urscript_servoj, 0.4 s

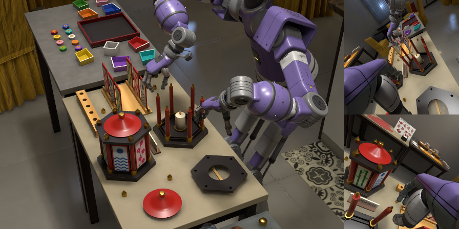R joints 133 17 -111 114 62 -81 111, 484 10 168, 3 -1 -100, 99 -16 3, 28, tips 15 25 125, 23 68 125, 6 69 125, -10 40 66. L joints 50 67 2 99 103 -99 -48, 415 364 223, 0 0 -100, -36 93 0, 96, tips 15 12 123, 21 -106 124, 4 -106 125, -13 -107 122. Torso joints 446. Base. Camera 1036 1502 1270, -30 -73 -61, -92 39 -2
servoj([2.3180, 0.2971, -1.9413, 1.9957, 1.0866, -1.4056, 1.9438]) # right
rq_move(180) # right
set_thumb([0.015, 0.025, 0.125]) # right
set_index([0.023, 0.068, 0.125]) # right
set_middle([0.006, 0.069, 0.125]) # right
set_ring([-0.010, 0.040, 0.066]) # right
servoj([0.8802, 1.1661, 0.0382, 1.7354, 1.8034, -1.7304, -0.8463]) # left
rq_move(0) # left
set_thumb([0.015, 0.012, 0.123]) # left
set_index([0.021, -0.106, 0.124]) # left
set_middle([0.004, -0.106, 0.125]) # left
set_ring([-0.013, -0.107, 0.122]) # left
set_torso([0.446])
set_base([0.000, 0.000, 0.0000])

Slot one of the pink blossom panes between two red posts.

servoj([2.3634, 0.6090, -2.0468, 2.1555, 0.9952, -1.2648, 1.7790]) # right
set_ring([-0.010, 0.041, 0.065]) # right
servoj([0.8809, 1.1669, 0.0393, 1.7352, 1.8042, -1.7312, -0.8466]) # left
set_base([0.000, 0.000, -0.0001])
